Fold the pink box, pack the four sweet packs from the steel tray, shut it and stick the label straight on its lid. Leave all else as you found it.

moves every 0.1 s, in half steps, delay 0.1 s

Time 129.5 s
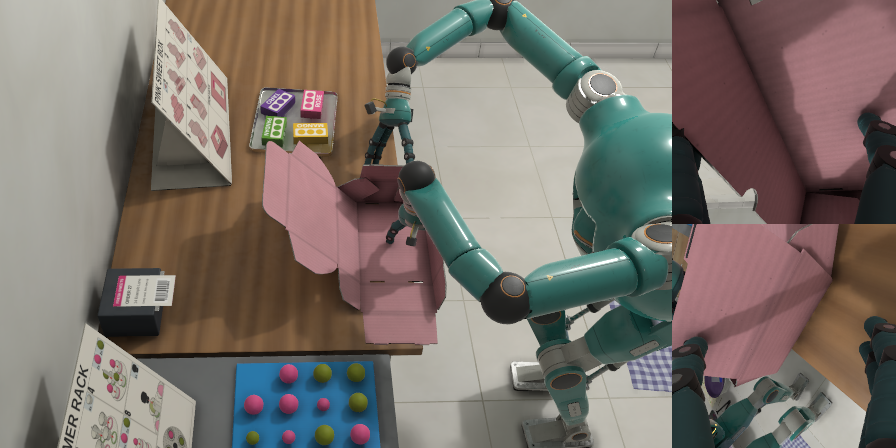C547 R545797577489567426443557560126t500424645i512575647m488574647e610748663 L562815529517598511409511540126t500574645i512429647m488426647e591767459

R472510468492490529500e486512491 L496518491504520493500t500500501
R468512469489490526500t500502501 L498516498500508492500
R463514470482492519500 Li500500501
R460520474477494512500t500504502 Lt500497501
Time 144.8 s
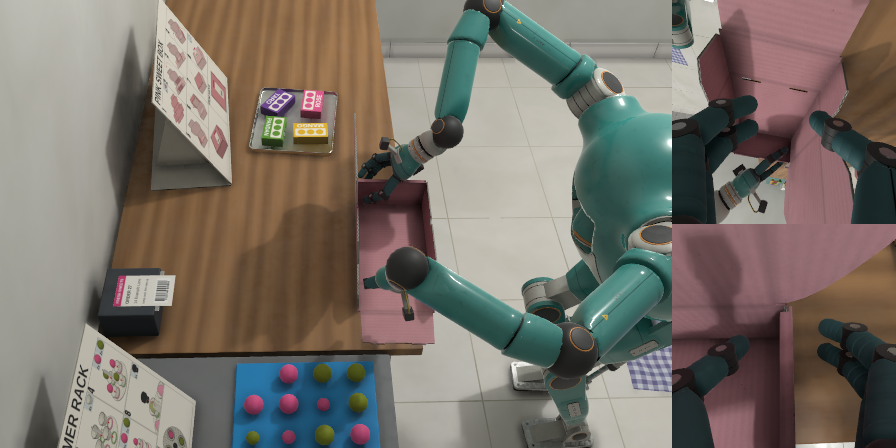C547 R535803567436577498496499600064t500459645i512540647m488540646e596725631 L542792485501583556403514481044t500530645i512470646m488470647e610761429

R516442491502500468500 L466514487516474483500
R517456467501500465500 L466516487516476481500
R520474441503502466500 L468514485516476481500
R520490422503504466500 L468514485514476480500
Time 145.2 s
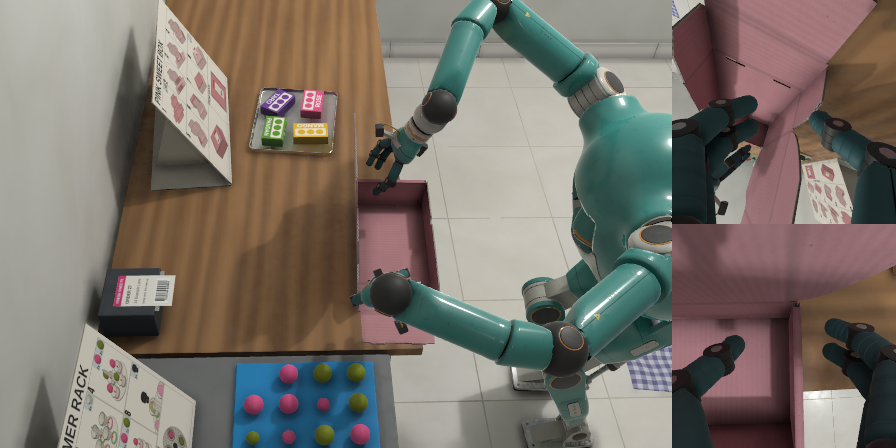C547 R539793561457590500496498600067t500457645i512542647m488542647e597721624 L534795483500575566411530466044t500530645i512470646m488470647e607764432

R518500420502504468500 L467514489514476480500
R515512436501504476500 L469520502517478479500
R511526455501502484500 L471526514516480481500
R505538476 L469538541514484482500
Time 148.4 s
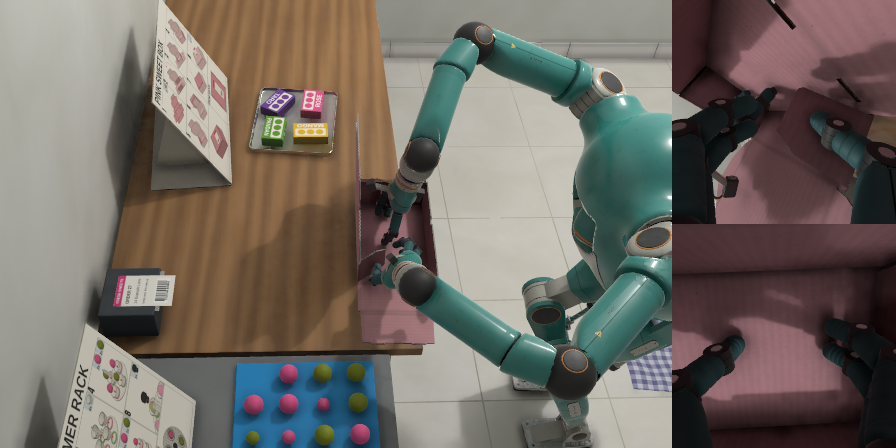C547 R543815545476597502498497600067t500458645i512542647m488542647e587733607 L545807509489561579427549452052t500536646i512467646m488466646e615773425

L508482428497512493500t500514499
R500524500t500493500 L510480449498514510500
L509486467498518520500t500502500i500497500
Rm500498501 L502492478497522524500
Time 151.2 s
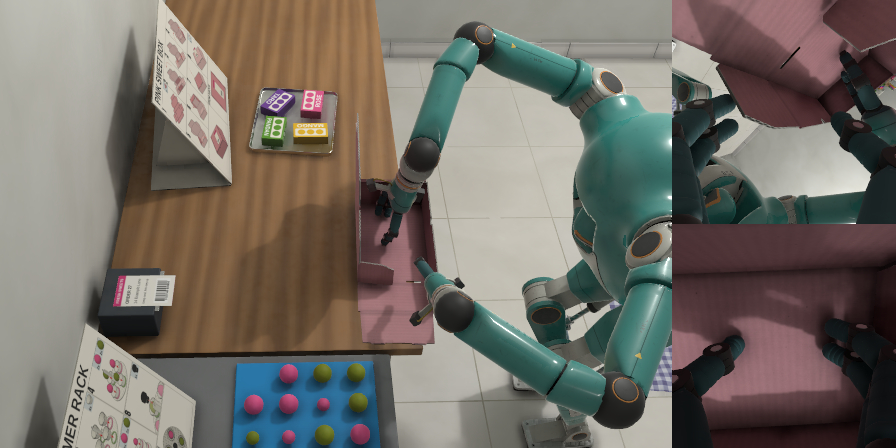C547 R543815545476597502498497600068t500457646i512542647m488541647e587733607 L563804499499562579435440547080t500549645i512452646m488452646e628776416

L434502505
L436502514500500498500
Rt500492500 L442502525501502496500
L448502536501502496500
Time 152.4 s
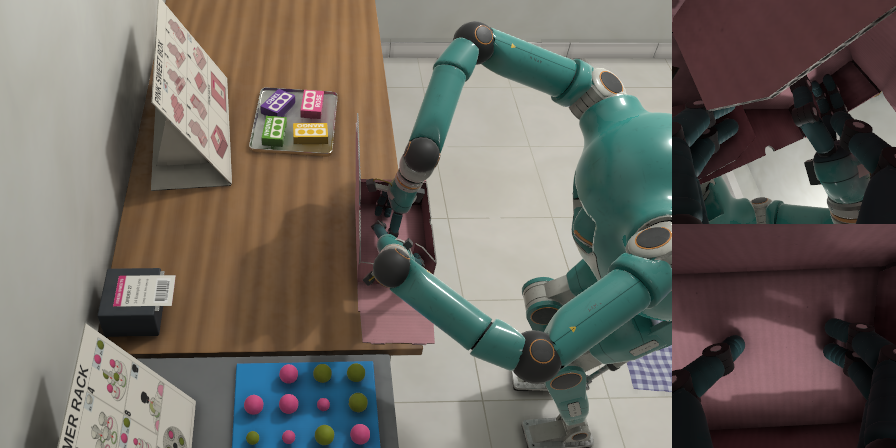C547 R543815545476597502498497600068t500457645i512542647m488542646e587733607 L548805524514561578431449551080t500549645i512452647m488453646e603783439

Rt500493501m500500502 L484500468501496506500
L470500437500492512500
L479500420499492514500m500499500
L500498418499492516500t500504500i500496500m500494500
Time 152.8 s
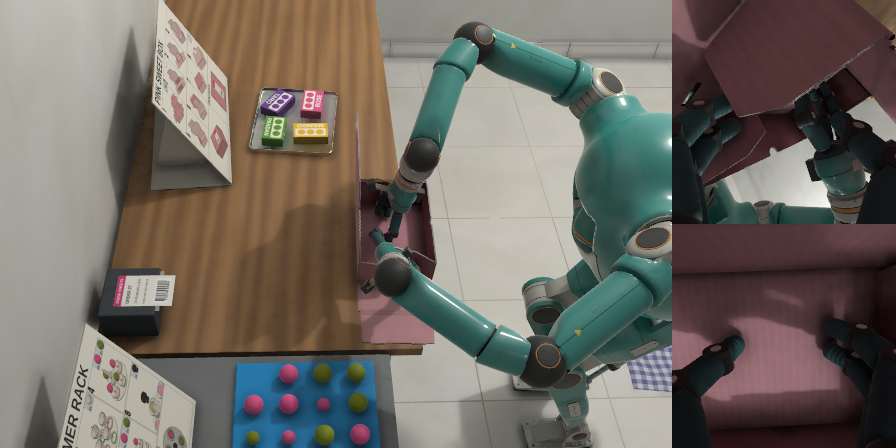C547 R543815545476597502498497600068t500457645i512542647m488542647e587733607 L545805512506561579433444549080t500549645i512452647m488454647e607782434

L527498420493494523500t500510500i500490500m500488500e568478426
Rm500501501 L546500424488496528500
L556500428484498529500m500493499
L556500428484498529500
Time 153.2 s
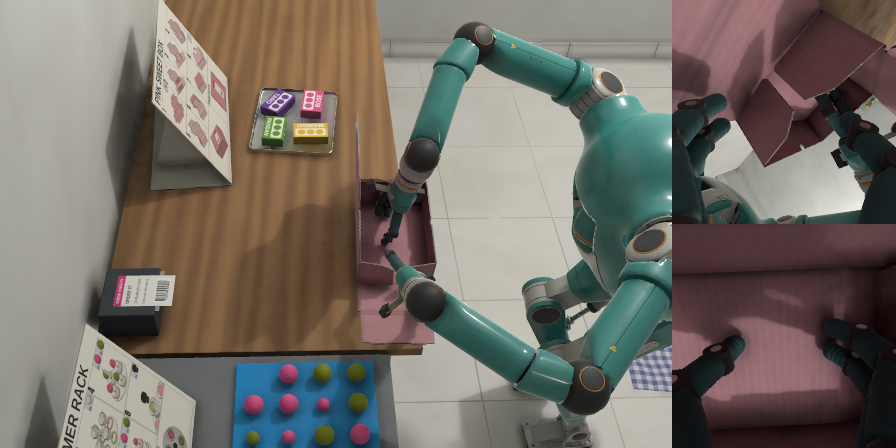C547 R543815545476597502498497600067t500458645i512542647m488542647e587733607 L554804495490567573443436552099t500559646i512443647m488443647e624775418

L554500425484498529500
L554504427484498529500
L549510430482498527500
L544518433482498527500
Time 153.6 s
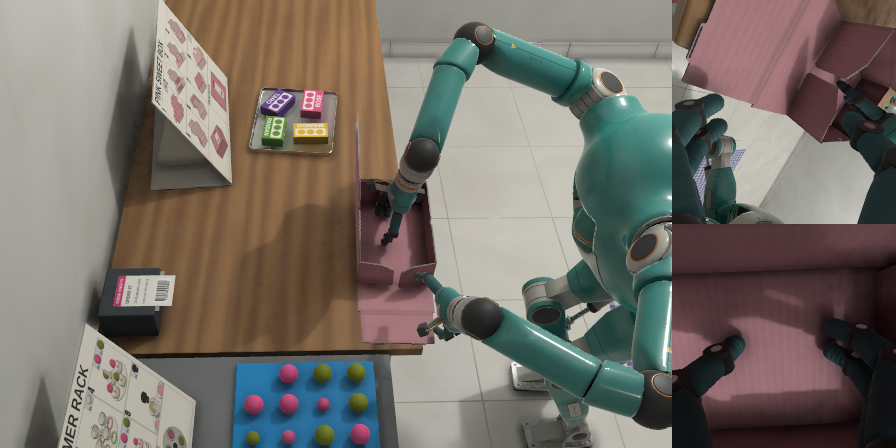C547 R543815545476597502498497600067t500458645i512542647m488542647e587733607 L565805479473572563457432559100t500559646i512442647m488442646e648759408

L537530438482498527500
L531542439480496527500e555380532
L525552436480494527500
L519558437480494527500
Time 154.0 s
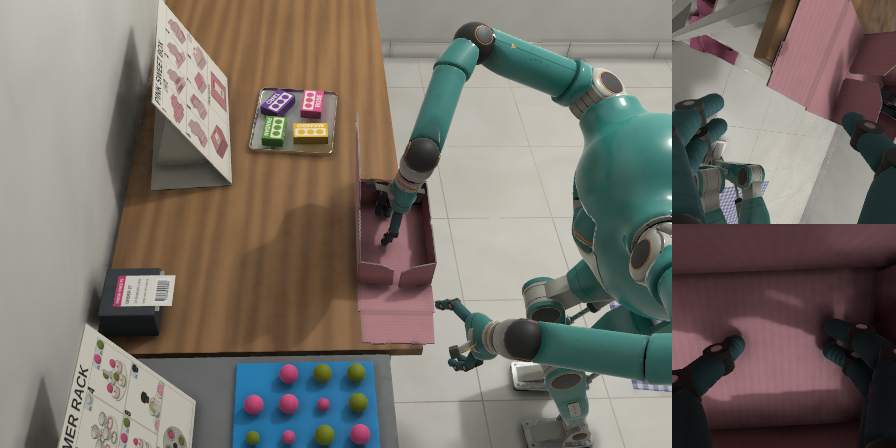C547 R543815545476597502498497600067t500457645i512542647m488542647e587733607 L573813465456574551469434568100t500559646i512442647m488442646e661735413

L513566446481496525500
L509568457483496521500
L499558475489498512500
Rm500501500 L491548494495498505500
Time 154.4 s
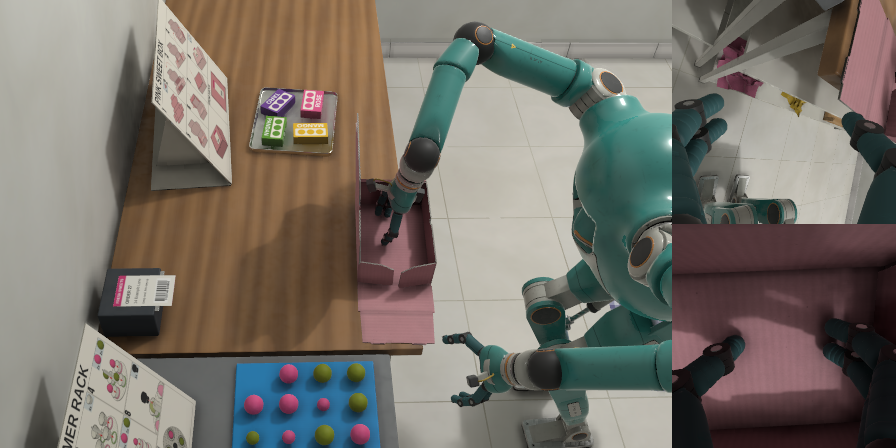C547 R543815545475597502498497600067t500458645i512542647m488542647e587733607 L575826456444571541477438575100t500559646i512442647m488442646e662736412

L487544502
L487542502
L488534500
Rm500501501 L494518501
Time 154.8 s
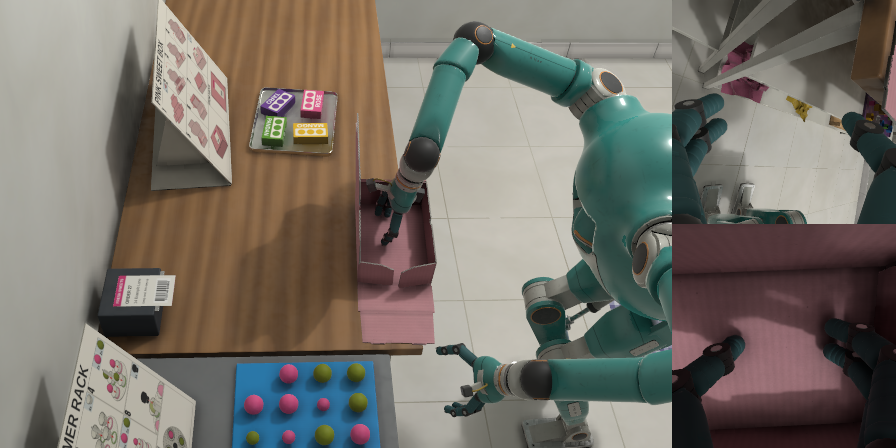C547 R543815545475597502498498600068t500458645i512542647m488542646e587733607 L573835456443571540477439576100t500559646i512442647m488442646e657743410

Rt500493500
L498500500
hold
hold
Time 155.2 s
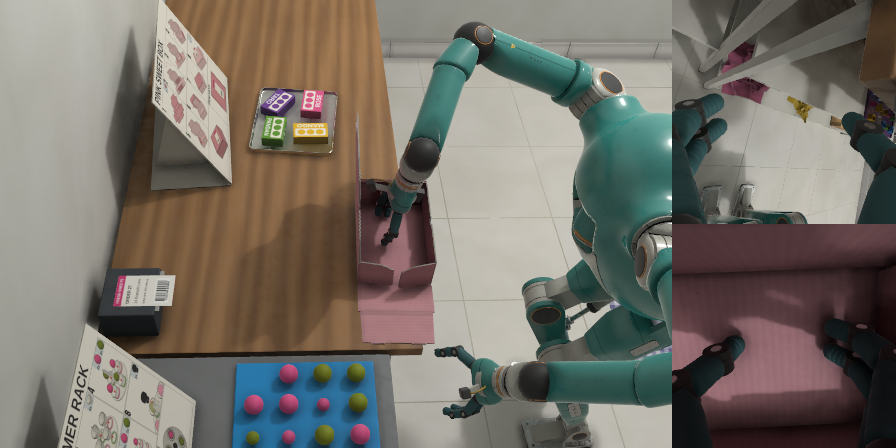C547 R543815545476597502498497600068t500458645i512542647m488542646e587733607 L573835456443571540477439576100t500559646i512442647m488442646e657743410

L502482498
L509462498
Rm500500502 L513452498
L512452502503502496500
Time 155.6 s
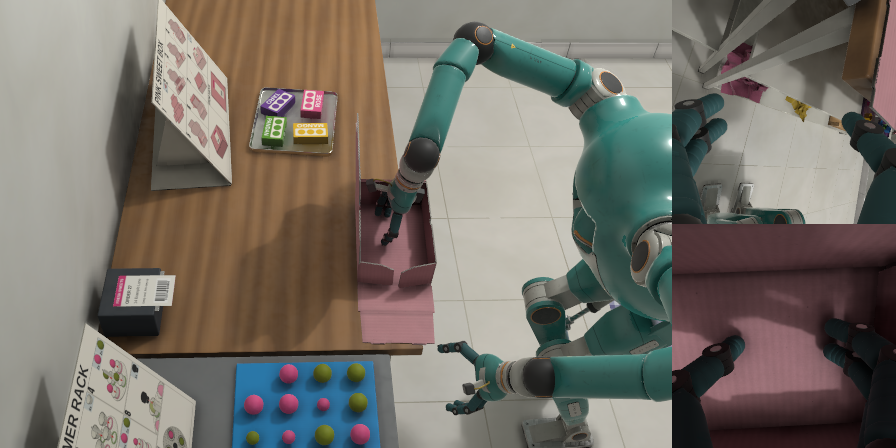C547 R543815545476597502498497600068t500457645i512542647m488542646e587733607 L575828456443571540477439576100t500559646i512442647m488442646e661737411

L502444521508504489500
Rt500494501 L489434545514504480500
L479434561518504473500
L474438568520506471500
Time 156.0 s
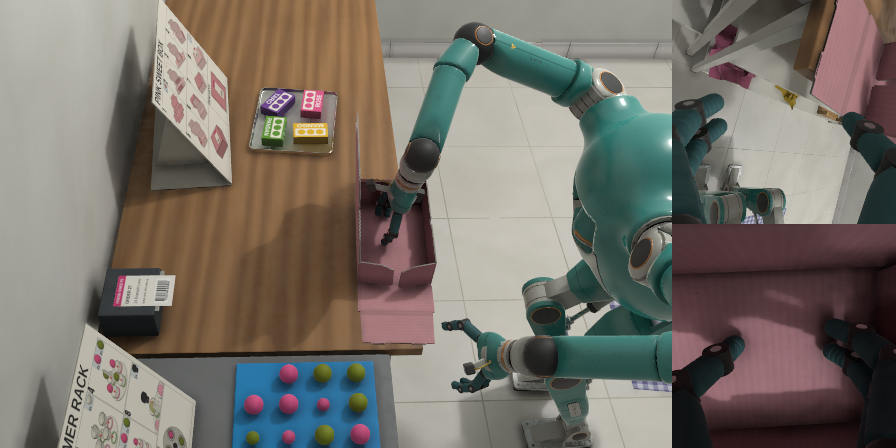C547 R543815545476597503498497600068t500457645i512542647m488542647e587733607 L574814465453574549471435570100t500559646i512442647m488442646e661733414

Rm500501501 L471450563520506473500
L471464553517504477500
L467472544517500477500
L456478544517498475500
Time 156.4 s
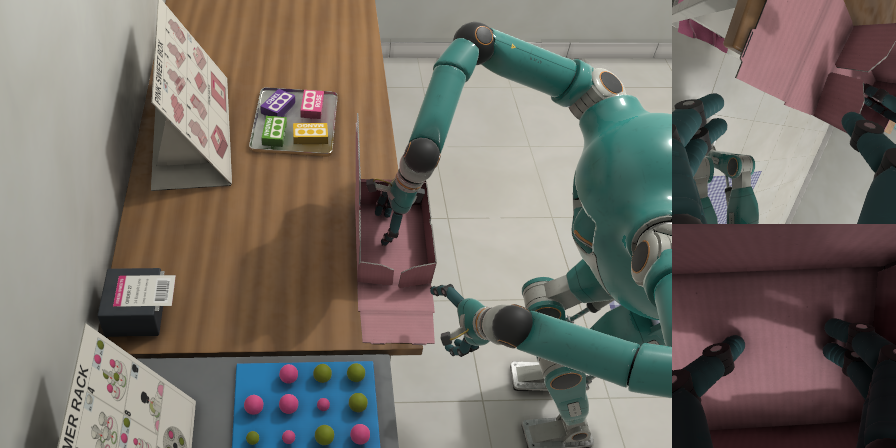C547 R543815545475597503498497600067t500458645i512542647m488542647e587733607 L568805477468573560460432561100t500559646i512442647m488442646e652757407

L448486553518498471500
L448496557519500469500
L446502554519498467500
L443502550519498467500
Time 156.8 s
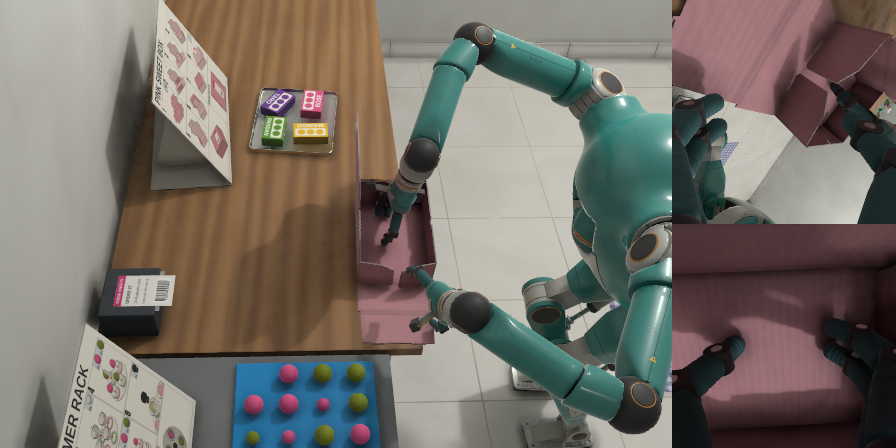C547 R543815545475597503498497600067t500458645i512542647m488542647e587733607 L557803489484569570444435551100t500559646i512442647m488442646e631777414

L443502550517498469500
L446504552514498470500
L450504555512498472500
Rt500493501 L457506559507496477500
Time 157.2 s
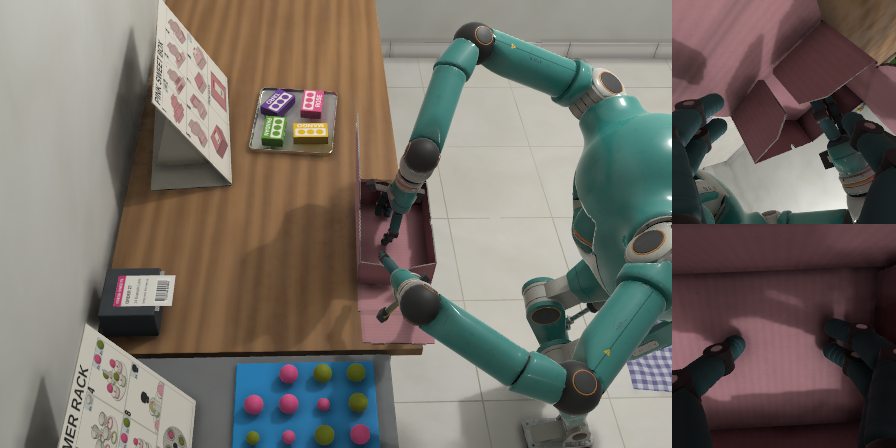C547 R543815545476597503498497600067t500458645i512542647m488542647e587733607 L546804501499563578429445544100t500559646i512442647m488442646e613783427

L464508564502496480500
L474510568500496478500
L489510565499496475500
L510508553498496479500
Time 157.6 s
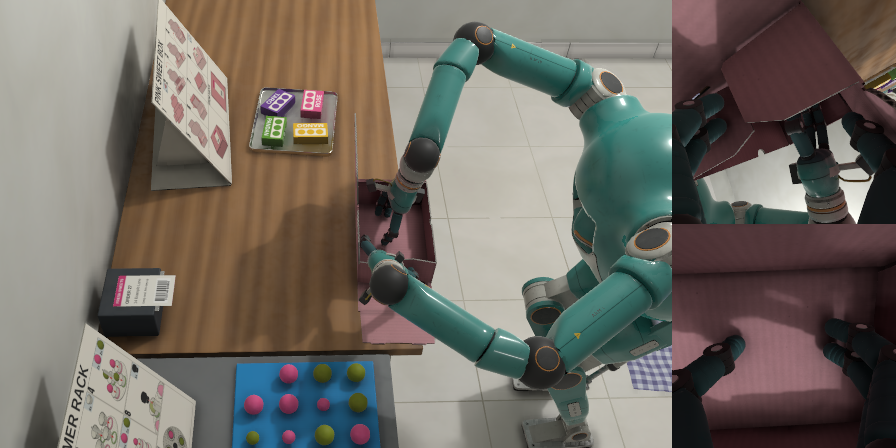C547 R543815545475597502498497600067t500458646i512542647m488542647e587733607 L541805515508561578419458541100t500559646i512442647m488442646e603784439

L524508544499498485500
Rm500501500 L532510541501500486500
L530510535500500488500m500501501
L514506519
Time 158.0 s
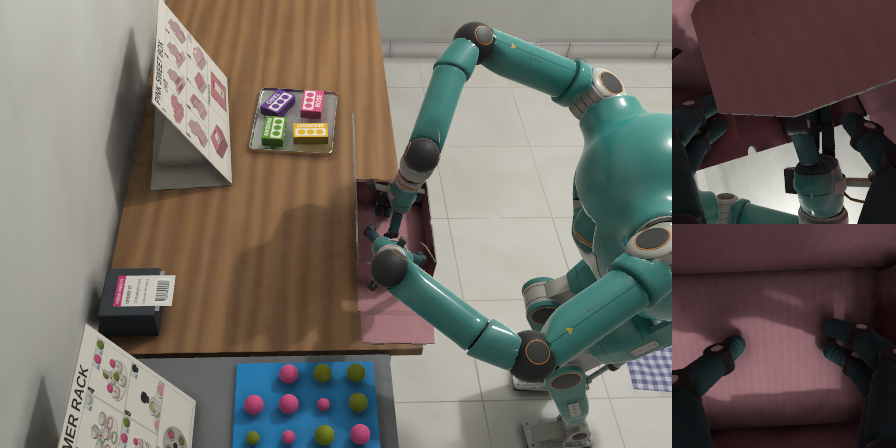C547 R543815545475597502498497600067t500458646i512542647m488542646e587733607 L548807525514561578415467541100t500559646i512442647m488442646e602786441

Rm500500501 L498502498500500500500m500500501
Rm500500501 L479498473500500508500
L464494454501502516500m500499500
L461492449502502519500
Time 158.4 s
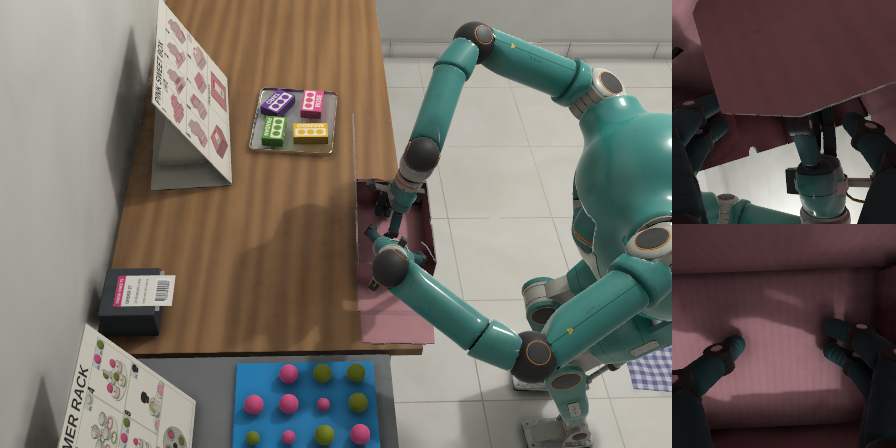C547 R543815545475597502498498600067t500458646i512542647m488542646e587733607 L544806520511561578417462541100t500559646i512442647m488443647e603785440

Rt500493500 L470494449502502521500m500499499
L495494446501504527500
L518492440498504532500
L538494434493504533500
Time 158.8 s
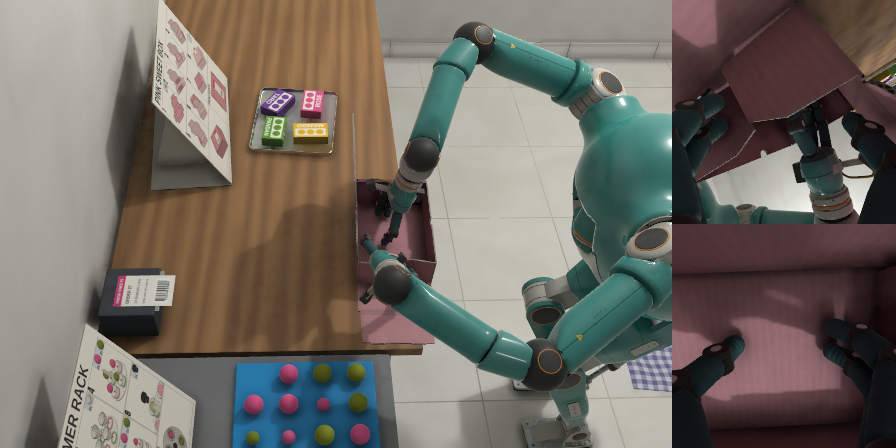C547 R543815545476597502498497600068t500457645i512542647m488542646e587733607 L543804508500563578428446543100t500559646i512442647m488442647e609784432

L549498430489504533500
L556502428485502532500
L558502426483500531500
L560502424484502529500
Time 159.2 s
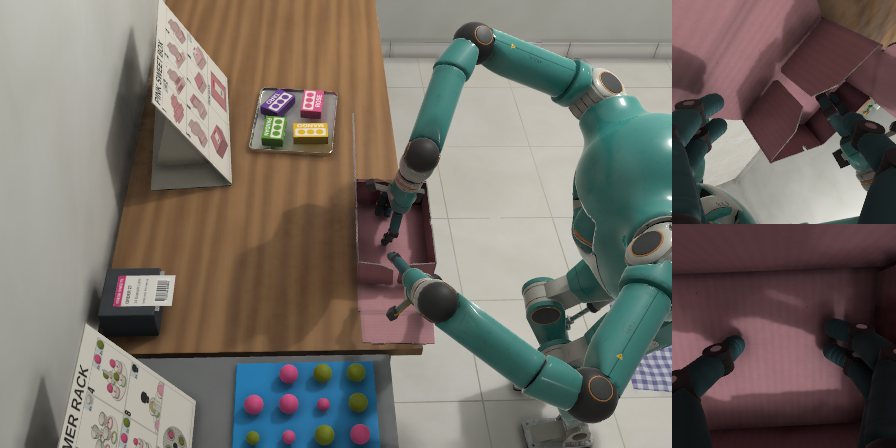C547 R543815545476597502498497600068t500457645i512542647m488542646e587733607 L555803492484569571444435551100t500559646i512442647m488442646e628778416

L557504430484502527500
L544508444485502522500
Rt500493501m500500502 L532512453488500518500
L527514459489500516500
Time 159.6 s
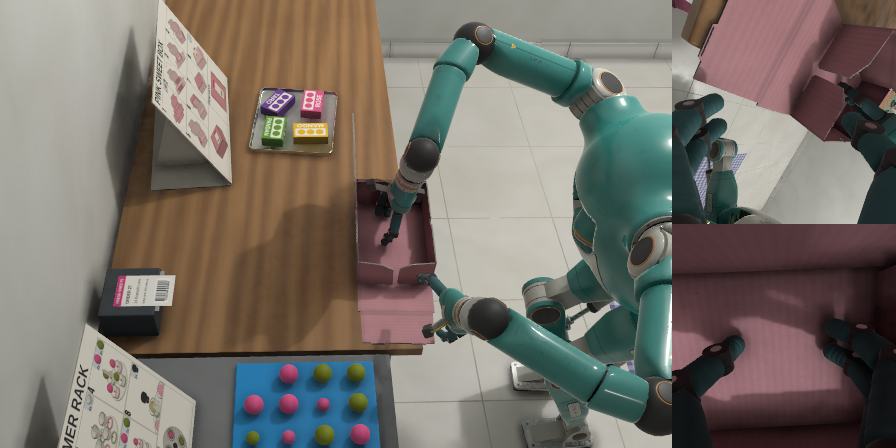C547 R543815545476597502498497600068t500457645i512542647m488542646e587733607 L566804479471572563457432559100t500559646i512442647m488442646e648765407

L521514466491500513500
L513514478492500509500e532442502
L509516484493500507500e523486499
L510516482494500507500e529526490
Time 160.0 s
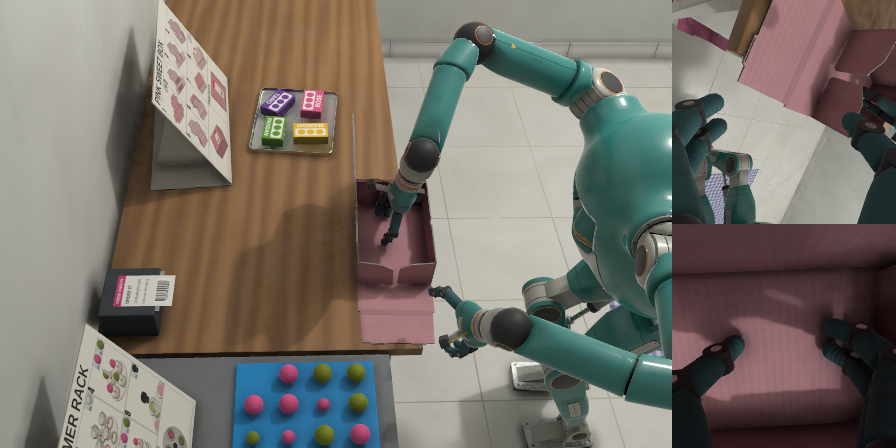C547 R543815545476597503498497600068t500457645i512542647m488542647e587733607 L569807473465574558463433564100t500559646i512442647m488442646e656754407

Rt500494501 L509516477494500509500
Rm500501501 L507514477494500509500
L509520475492498511500e531558490
L514538460486496518500e549568490
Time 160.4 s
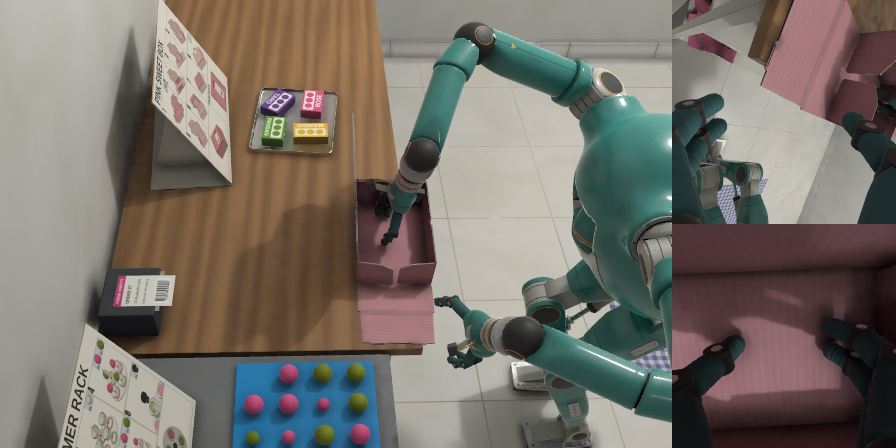C547 R543815545476597502498497600067t500458646i512542647m488542647e587733607 L572810468459574554467433567100t500559646i512442647m488442646e663765404

L517556446483494523500
Rm500501500 L517568444481494525500
L509576455483496521500
Rt500493500 L492586478489498514500
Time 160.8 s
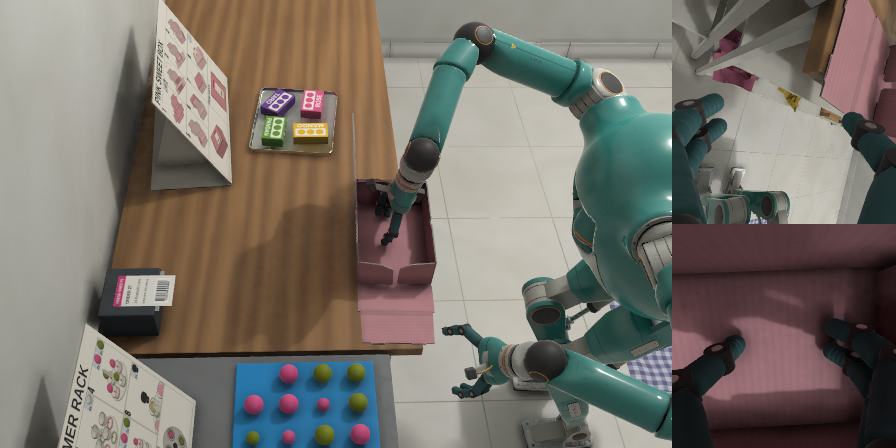C547 R543815545475597502498497600067t500458646i512542647m488542647e587733607 L576824457445572542476438575100t500559646i512442647m488442646e677778404

L480584496
Rm500500501 L484552501
hold
hold
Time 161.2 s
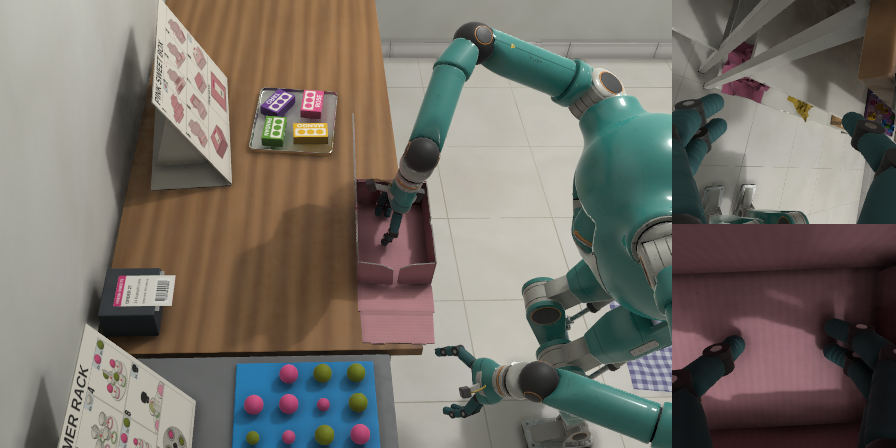C547 R543815545476597502498497600068t500457645i512542647m488542646e587733607 L573835456443571541477439576100t500559646i512442647m488442646e674781404

hold
L498502500
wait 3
L488504510505492497500
L477504522509486494500
